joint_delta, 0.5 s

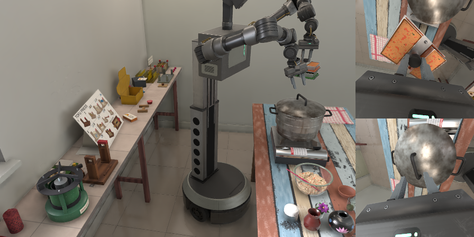R joints 116 2 -108 103 -60 2 58, 520 33 1175, 29 18 -94, -66 -68 -33, 45. L joints 134 36 -120 118 -72 30 -72, 460 270 1251, 0 0 -100, -86 -51 0, 29. Torso joints 876. Base. Camera 1014 -1560 1794, -59 66 -46, 76 65 -4

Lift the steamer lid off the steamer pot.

R457483470465523469448500 L504499502499498505500471 B500500500
